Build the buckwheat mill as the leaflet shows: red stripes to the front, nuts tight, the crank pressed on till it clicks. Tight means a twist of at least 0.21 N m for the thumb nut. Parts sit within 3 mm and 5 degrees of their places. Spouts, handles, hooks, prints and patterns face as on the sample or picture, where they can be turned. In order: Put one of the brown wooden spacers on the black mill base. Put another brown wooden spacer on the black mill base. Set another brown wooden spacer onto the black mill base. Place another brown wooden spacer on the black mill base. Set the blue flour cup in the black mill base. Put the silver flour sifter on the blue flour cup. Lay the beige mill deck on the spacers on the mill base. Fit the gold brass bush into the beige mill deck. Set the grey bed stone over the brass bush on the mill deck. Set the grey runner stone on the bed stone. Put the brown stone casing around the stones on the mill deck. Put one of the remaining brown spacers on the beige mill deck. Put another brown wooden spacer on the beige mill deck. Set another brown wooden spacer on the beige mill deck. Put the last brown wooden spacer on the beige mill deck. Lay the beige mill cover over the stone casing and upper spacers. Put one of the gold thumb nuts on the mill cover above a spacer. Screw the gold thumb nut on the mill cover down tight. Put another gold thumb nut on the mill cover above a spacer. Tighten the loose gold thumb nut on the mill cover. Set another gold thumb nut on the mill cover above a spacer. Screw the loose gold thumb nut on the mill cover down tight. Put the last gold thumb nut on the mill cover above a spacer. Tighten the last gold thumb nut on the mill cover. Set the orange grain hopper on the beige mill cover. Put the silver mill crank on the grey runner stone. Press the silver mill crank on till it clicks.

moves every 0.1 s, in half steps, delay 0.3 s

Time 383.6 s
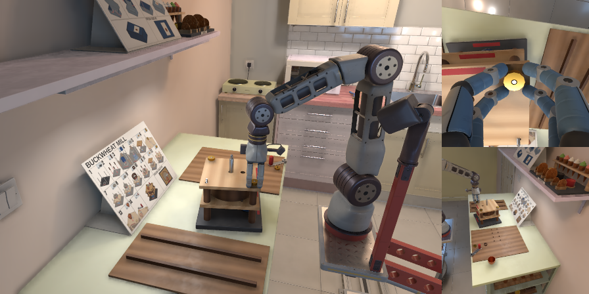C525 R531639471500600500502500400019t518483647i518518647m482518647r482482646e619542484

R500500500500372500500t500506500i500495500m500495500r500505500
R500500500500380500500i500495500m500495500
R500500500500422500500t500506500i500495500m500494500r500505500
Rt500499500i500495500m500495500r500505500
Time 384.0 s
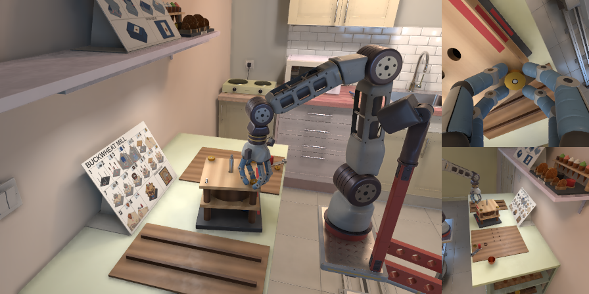C525 R531639471500600500579500439018t518483647i518517647m482517647r482483646e618542484

R500500500500494500500i500495500m500494500r500505500
Ri500500499m500499499r500505500
Rr500505500
R497500499500510500500t500502499i500496499m500497499r500502499
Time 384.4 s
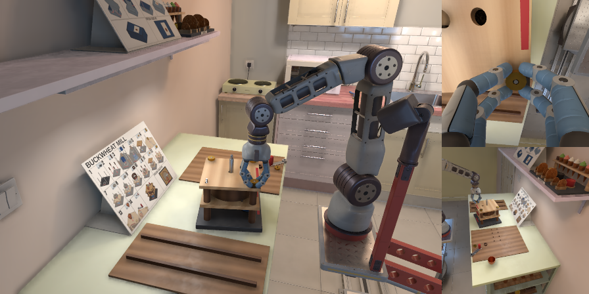C525 R531639472500600500600500491008t519488647i518512647m482512647r482488647e618542484

R500500500500550500500t500507497i500488496m500489496r500508496
R500500500500596500500t500512495i500481492m500482492r500515492
R500500500500622500500t500513495i500481491m500483492r500516492
R497500499500628500500t500511495i500482491m500482491r500516491
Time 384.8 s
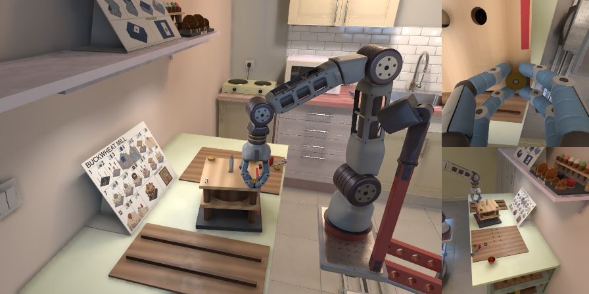C525 R531639472500600500599500489010t518487647i518513647m482511647r482492647e618542484

R499498498500628500500r500515492
R499498498500628500500m500484492
R497498499500628500500t499509496
R498498501500628500500i500484492
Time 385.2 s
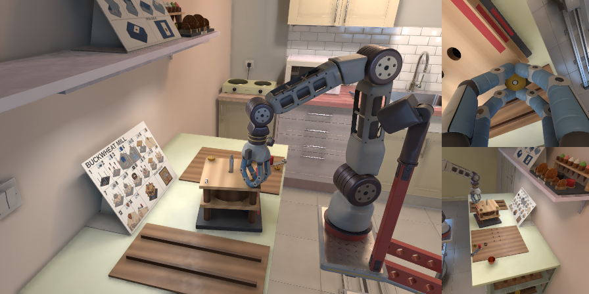C525 R531639472500600500565500424000t519493645i518506645m482504645r482496645e618542484

R500498500500628500500
R500498500500628500500
R500498500500628500500
R500498500500624500500
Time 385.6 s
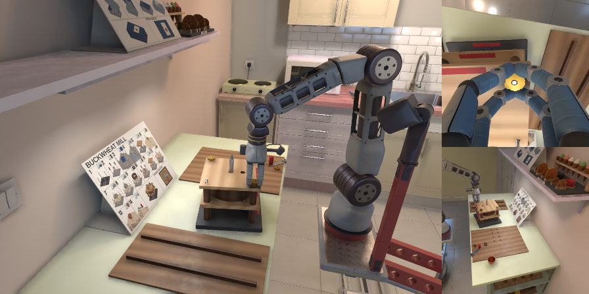C525 R531639472501600500481500402000t519493645i518505645m482503644r482496645e618542484

R501498497500606500500
R501498497500588500500
R501496497500576500500
R501496497500574500500
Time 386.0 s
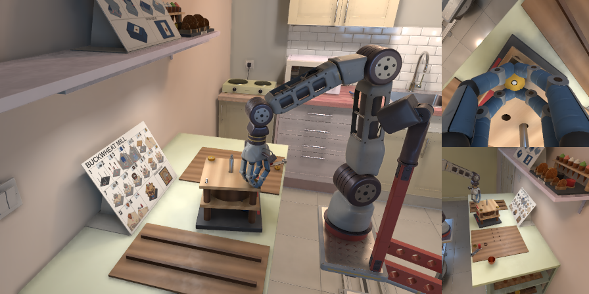C525 R531639472500600500412500453000t519493645i518505645m482503645r482496645e618542484

R501498497500574500500
R501498497500574500500
R501496497500574500500
R500496496500576500500
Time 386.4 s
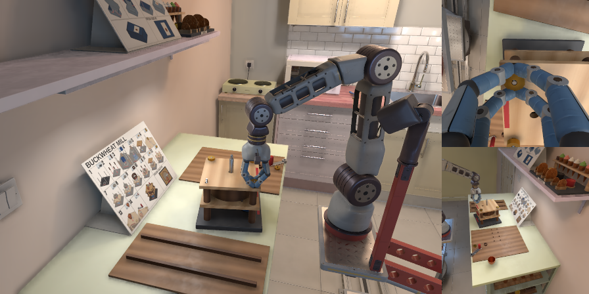C525 R531639472501600500400501509000t519493645i518504645m482504645r482496645e618542484

R500496496499576503500
R500496496499574503500
R498496496500574500500
R498496496500576500500t499511495m500481490r500512493
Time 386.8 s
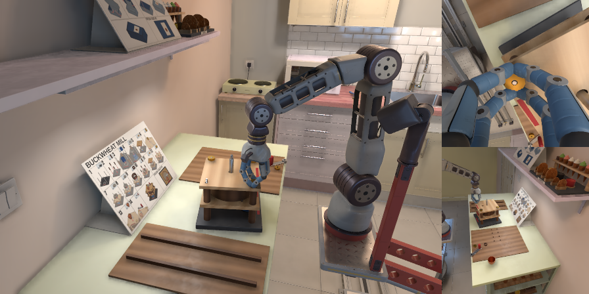C525 R531639472501600500418501558000t519493645i518503645m482505645r482497644e618542484

R498496496500576500500
R498496496498572501500
R498496496498556501500r500510495
R498496496501538502500
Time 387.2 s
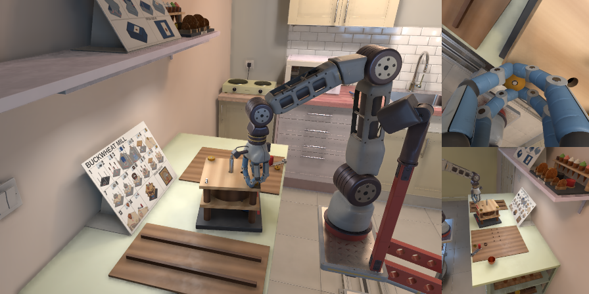C525 R531639472501600500458500591000t519492645i518502644m482506646r482499644e618542484

R500500500500500500500
hold
hold
hold
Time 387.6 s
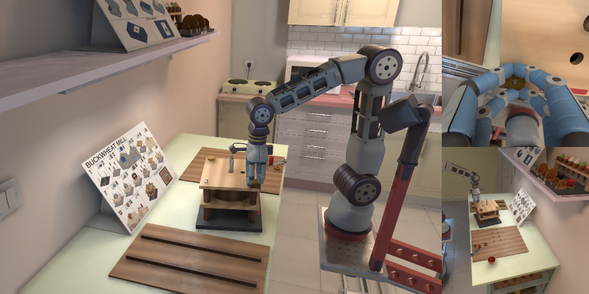C525 R531639472500600500495500600000t519492645i518503645m482506646r482500644e619542484

hold
R499500498500502500500
R499500498500512500500
R500500500500522500500
R500500500500530500500
R500500500500530500500
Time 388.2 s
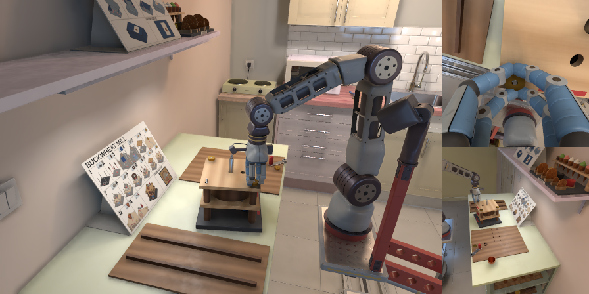C525 R531639472501600500490500600000t519493645i518503645m482505645r482499644e618542484

R499500498500520500500
Ri500487493m500480490r500512493
Rt500511495
hold
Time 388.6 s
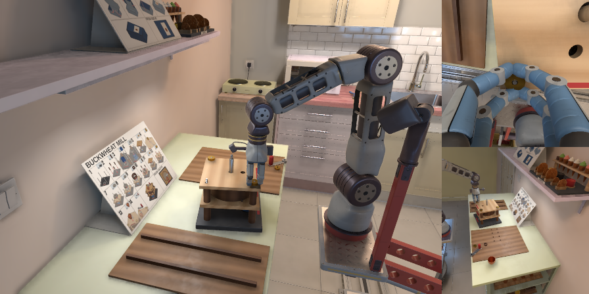C525 R531639472501600499507501600000t519493645i518501644m482506646r482500644e618542484

R500500500500504500500i500487493r500512493
R500500500500514500500
R499500498500524500500
R499500498500530500500i500487493
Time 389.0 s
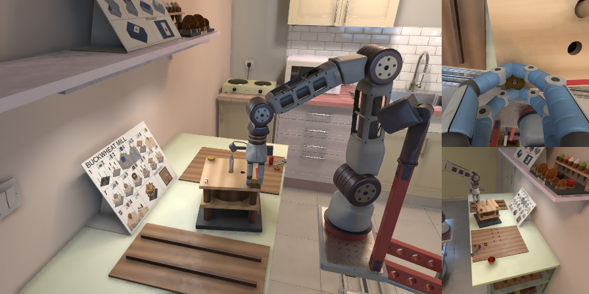C525 R531639472501600499510500599000t519493645i518501644m482506646r482501644e618542484

R499502498500530500500m500478489
R500502500500520500500
hold
hold
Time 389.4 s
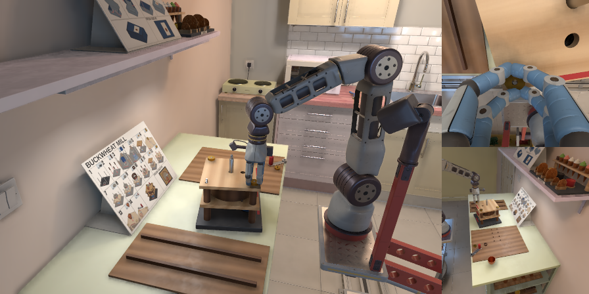C525 R531639472501600499525501597000t519491646i518500644m482509647r482502643e618542484

R499502498
R499500498t499509495i500496496m500483492r500504497
Rt499499499i500509501m500497497r500491502
Rt499492500i500518503m500507499r500482504
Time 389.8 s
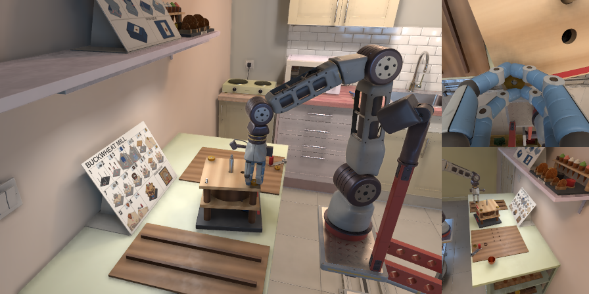C525 R531639472501600499530501595000t519490647i518499644m482510647r482502643e618542484

Rt499492501i500520504m500508500r500479505
Rt499492501i500524505r500474506
Rt500494500i500526506m500504500r500471507
R500498500t500498500i500529507m500502500r500468508
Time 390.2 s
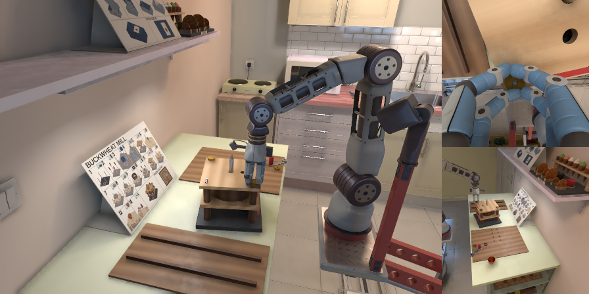C525 R531639472501600499530501595000t519487646i518500642m482512646r482502641e618542484

Ri500532508r500465508
Rt500501500i500533508r500464508
Rt500501500i500510502r500486503
Ri500493499r500509499
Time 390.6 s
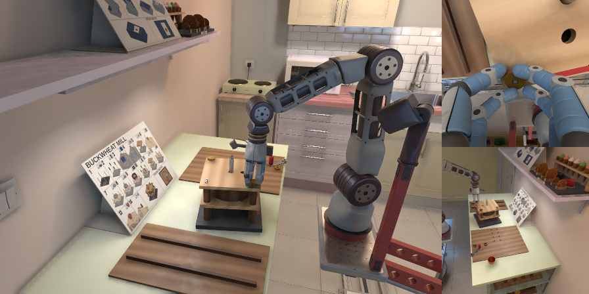C525 R531638472500600499530501595013t518481647i518509642m482518646r482493642e619542484

Ri500488499r500516498
Ri500488499
R501496502t500501500i500496499m500499500r500503499
R503478505500496500500t500499500i500498499m500501500r500502500
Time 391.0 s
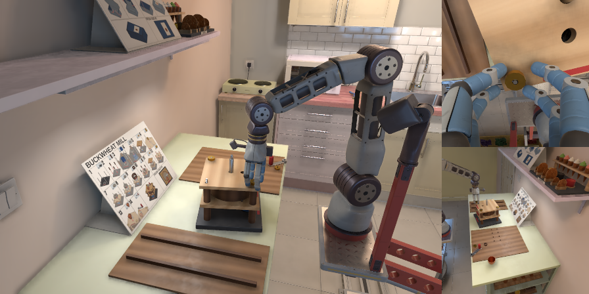C525 R531639472500600499531500595030t518481647i518527648m482518646r482472648e619542484

R507458514500488500500t500499500
R519452546500472500500
R535462583500458500500
R546480609500446500500
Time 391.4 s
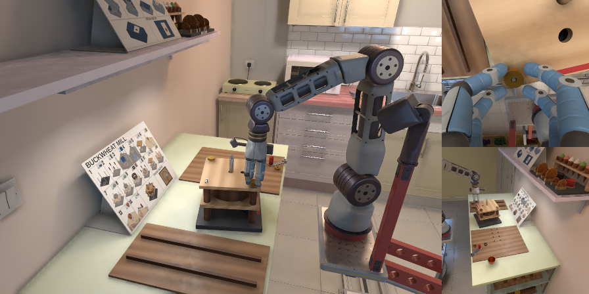C525 R531636473500600499530501596022t518481647i518519646m482518646r482480647e619542484

R550500616502440499500
R550514620503434501500
R550520620503428501500
R549528618502424499500
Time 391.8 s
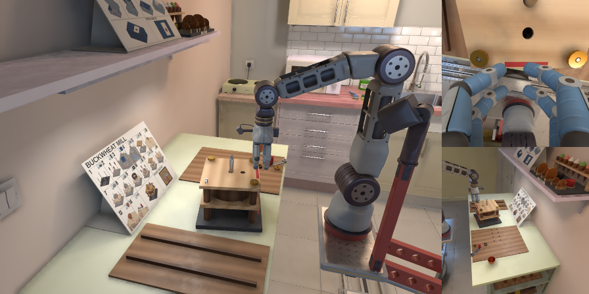C525 R538630490500600499499501600023t518481647i518519646m482519646r482481647e629542485

R548536617502422499500
R547546615502420499500
R548552612503420501500
R545560609502420499500
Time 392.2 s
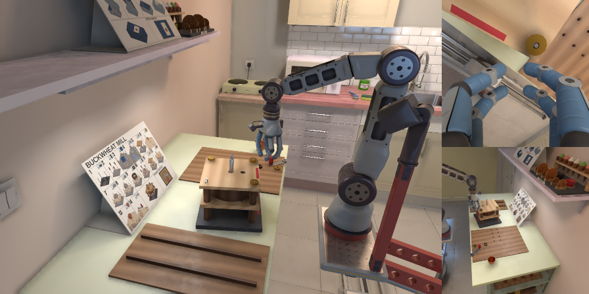C525 R548634514500600499450501587023t518481647i518519646m482519646r482481647e633542482

R545566605504422498500
R542572604504424498500
R543574601503426501500
R540578600502430499500
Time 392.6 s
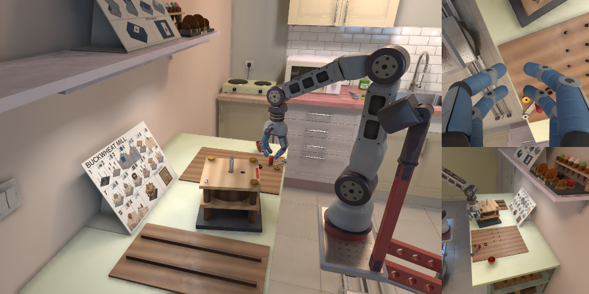C525 R558645537500600499412500547023t518481647i518519646m482519646r482481647e627541484

R539580599502434499500
R538582595502440499500
R535580585502450499500
R525568563502464499500
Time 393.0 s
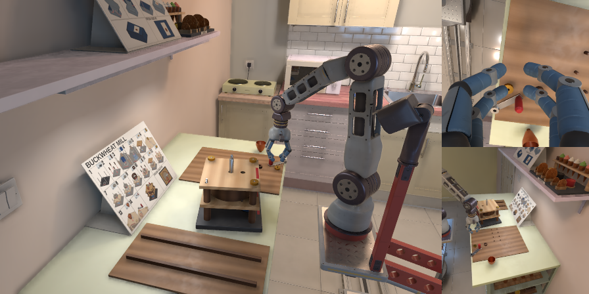C525 R566660557500600499400500498023t518481647i518519646m482519646r482481647e617542495

R515554542503478501500
R507532519
R503514505502498499500
hold
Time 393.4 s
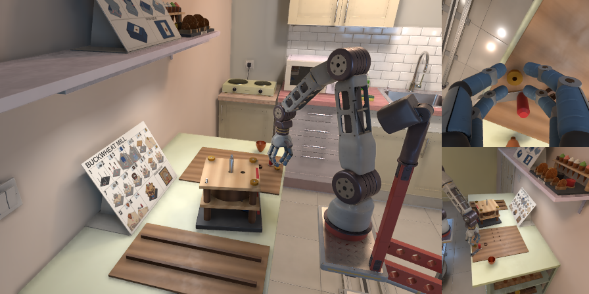C525 R572675573500600499406500467023t518481647i518519646m482519646r482481647e609546512

hold
hold
hold
R495504503500498500500
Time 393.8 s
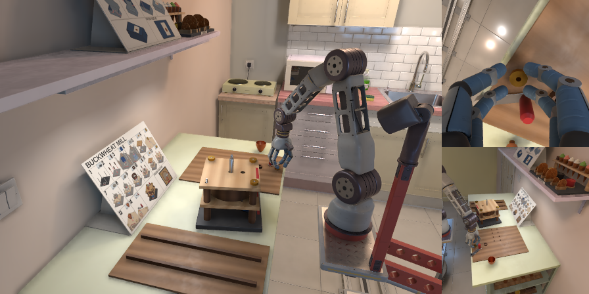C525 R573677574500600500406500465023t518481647i518519646m482519646r482481647e607548516

R491508504
R489514505500498500500
R494516505
R497518504
R498516501t500502500i500499500m500499500r500502500
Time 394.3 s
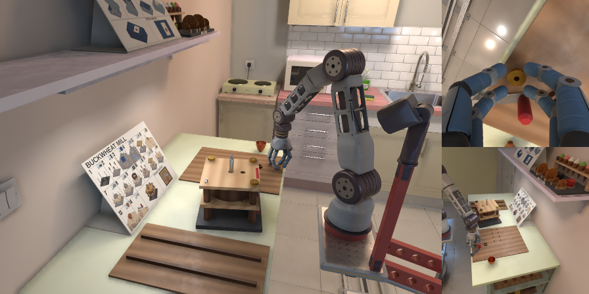C525 R572678575500600500407500464023t518481647i518519646m482519646r482481647e607548517

R499510498t500505500i500496500m500495500r500506500
R500506500t500505500
Rt500505500i500496500m500495500r500506500
Rt500505500i500496500m500495500r500506500
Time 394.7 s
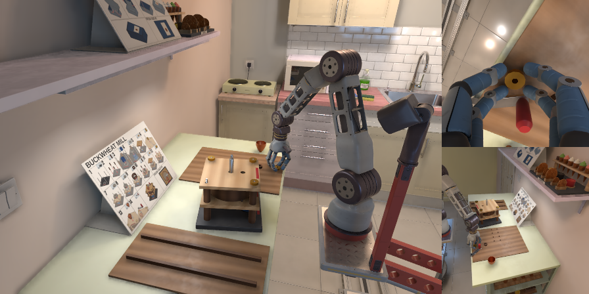C525 R571682575500600500407500464021t518482647i518519646m482518646r482482647e605549519

R500500500t500505500i500496500m500495500r500506500
R500498500t500505500i500496500m500495500r500506500
Rt500501500i500495500m500499500r500503500
Rt500504498i500494498m500494497r500507497
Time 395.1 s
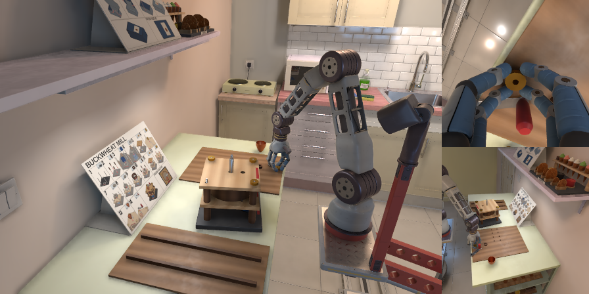C525 R571682575500600500407500464010t518489647i518514646m482512647r482489647e605549520

Rt500508496i500488495m500488494r500512494
Rt500512494i500484492m500483492r500517491
R500498500
R500486500m500488495r500513494
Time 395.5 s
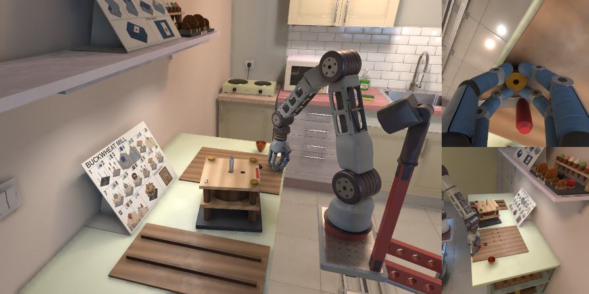C525 R571682575500600500407500464006t518490647i518512647m482510646r482491647e605549520

R499470498500498500500i500488495m500488495r500514494
R496442497500492500500m500487494r500514493
R491418491500484500500
R479404474500470500500
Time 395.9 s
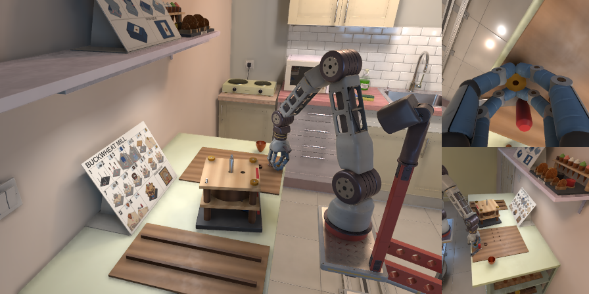C525 R571680575500600500407500464000t519494645i518508645m482507645r482494645e605549519

R463402453498458501500
R446410437498450501500
R439420427499446498500
R435428422499440498500
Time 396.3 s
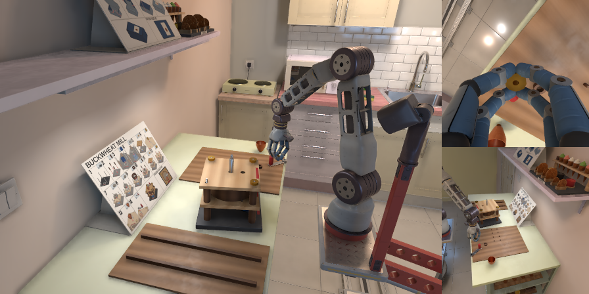C525 R568664571500600500414500450000t519494645i518508645m482507645r482495645e610545509

R433432419500436500500
R431436418498434501500
R431436418498434501500
R431440418498432501500
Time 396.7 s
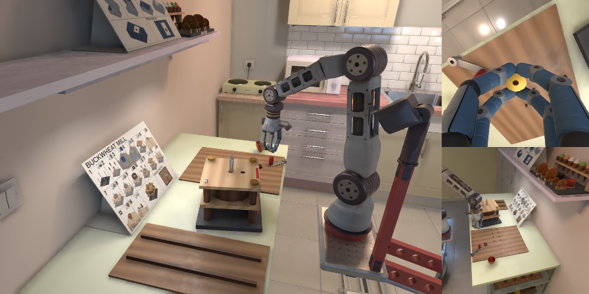C525 R556647556501600500440501420000t519494645i518508645m482507645r482495645e615543496

R429442414498430501500
R428446412498428501500
R428448412498428501500
R425454411498428501500
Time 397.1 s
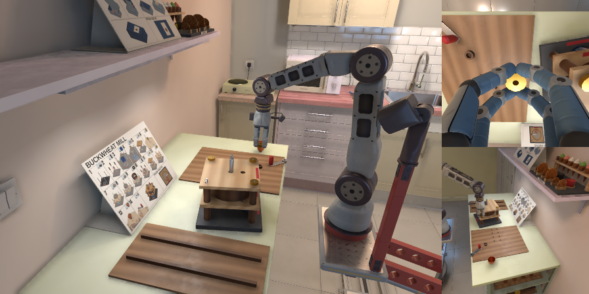C525 R542634539500600500484500401000t519494645i518508645m482507645r482495645e618542490

R423460410500430500500
R424464408500430500500
R424468408498432501500
R423472406498436501500
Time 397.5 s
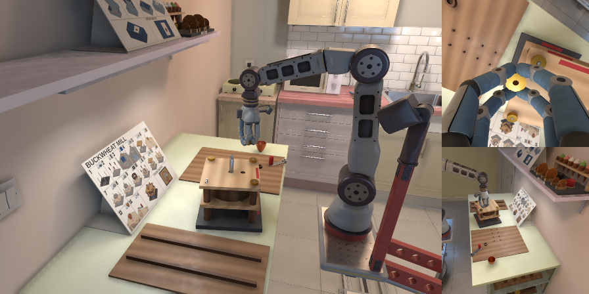C525 R527624521500600500534500406000t519494645i518508645m482507645r482495645e615542489

R420478405498438501500
R420480405498442501500
R420486405498446501500
R423498406500450500500
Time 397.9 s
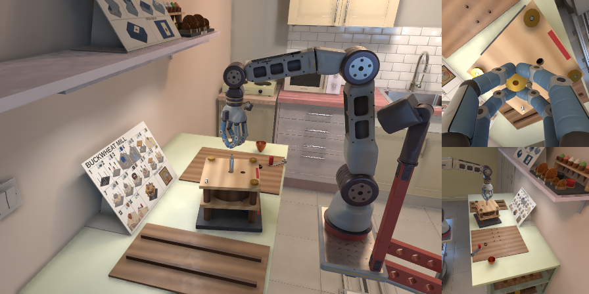C525 R511618501500600501573500432000t519494645i518508645m482507645r482495645e606543488

R427518410500456500500
R448554436498470501500
R470584463498484501500
R490586487
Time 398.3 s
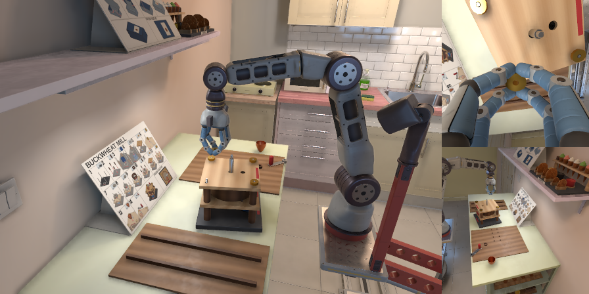C525 R495616482500600501593500464000t519494645i518508645m482507645r482495645e592547485

R496564495
R501532502
hold
hold
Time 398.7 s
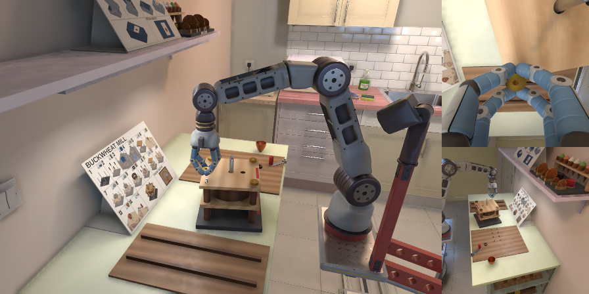C525 R489631474501600500597499475000t519494645i518508645m482507645r482495645e582551482

hold
R500500500
R502504499
R504508498
R504512498
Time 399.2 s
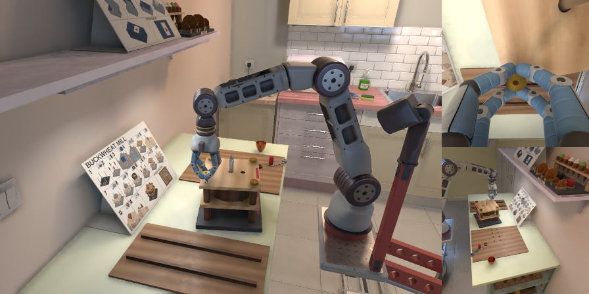C525 R489634475500600500597500474000t519494645i518508645m482507645r482495645e582551482

R502512499
R500512500
R500510500
R500512500
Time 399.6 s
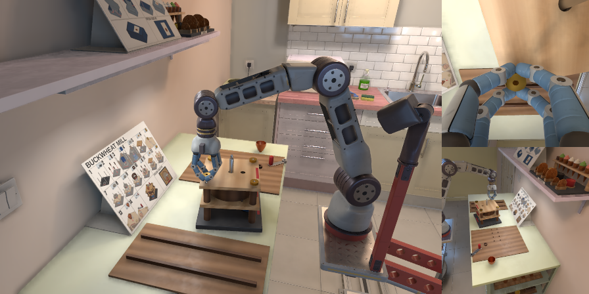C525 R490636474500600500597500474000t519494645i518508645m482507645r482495645e582551482

R500512500
R500510500
R500506500
hold
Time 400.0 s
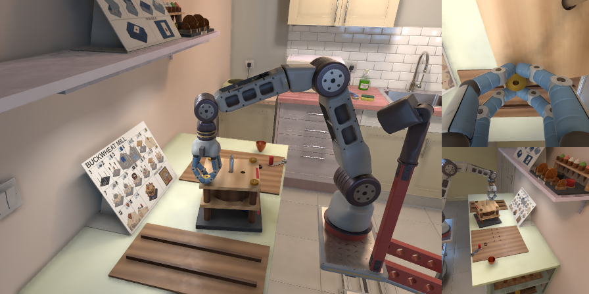C525 R490638474500600500597500474000t519494645i518508645m482507645r482495645e582551482

hold
R500502500500548500500t499510496i500486493m500485493r500515492
R500502500500596500500t499510495i500485492m500484492r500517491
R499502498500622500500t499511495
R499502498500624500500i500485493
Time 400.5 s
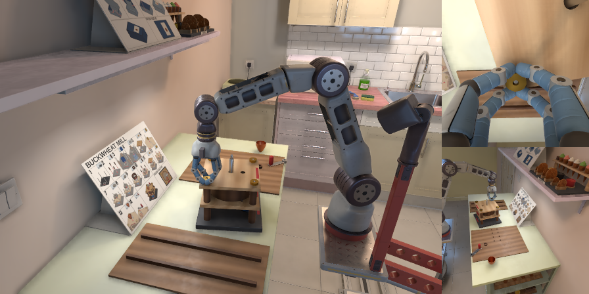C525 R490639474500600500597500474000t519494645i518508645m482507645r482495645e581551482

R499502498500626500500
R499502498500626500500
R499502498500626500500
R499502498500624500500
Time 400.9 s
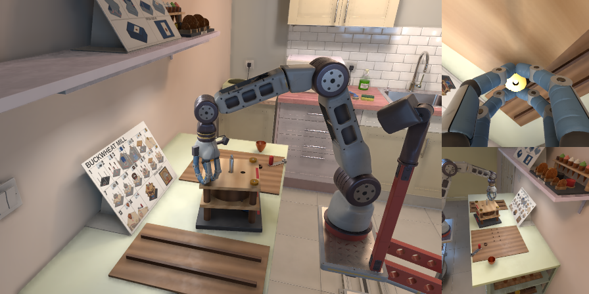C525 R490639474500600500553500415000t519494645i518507645m482507645r482495645e581551482

R499502498498624501500
R499502498498626501500
R499500498500626500500
R499502498500626500500
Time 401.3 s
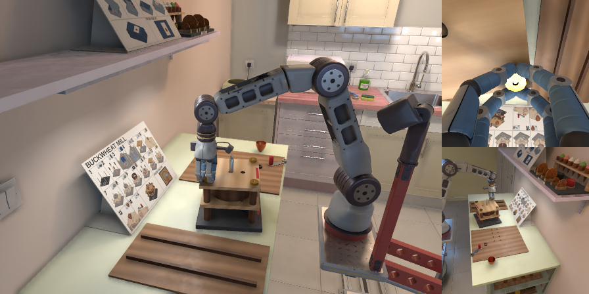C525 R490639474500600500468501405000t519494645i518507645m482506645r482495645e581551482

R499502498500624500500
R499500498500624500500
R497500499500626500500
R497500499501626502500
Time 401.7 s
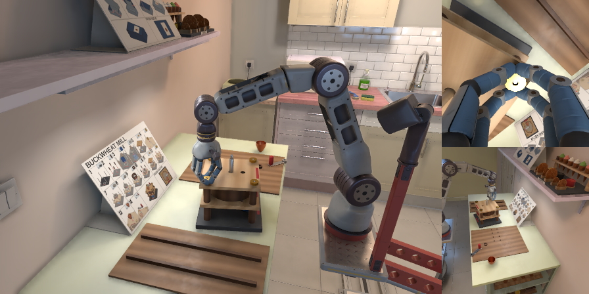C525 R490639474500600500407501464000t519494645i518507645m482506645r482495645e581551482

R497500499501626502500
R497500499499624503500
R497500499498624501500
R497500499500626500500
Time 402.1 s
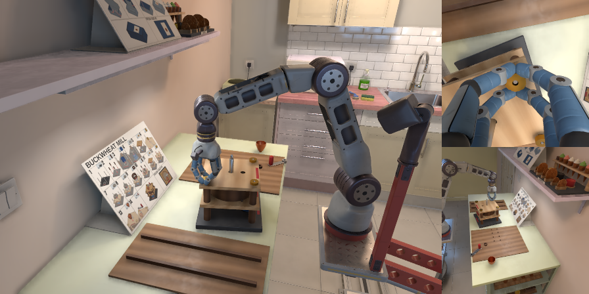C525 R490639474501600500413500549000t519494645i518507645m482506645r482495645e581551482

R497500499500626500500
R497500499501624502500
R497500499501624502500
R497500499500626500500m500484492
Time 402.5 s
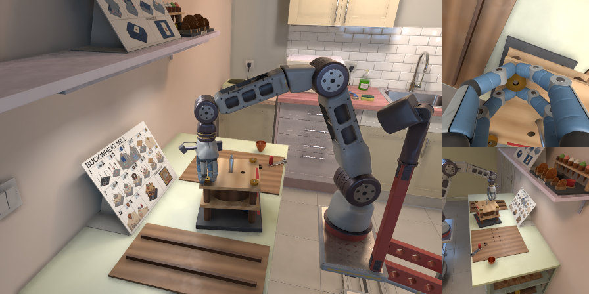C525 R490639474501600500482500598000t519494645i518507645m482506645r482495645e581551482

R498500501500626500500t499505497i500491495m500490495r500510494
R498500501500618500500t499495500i500502499m500502499r500498499
R500500500500576500500t499489501i500509501m500510501r500489501
R500500500500532500500t500489502i500510502m500511502r500487502
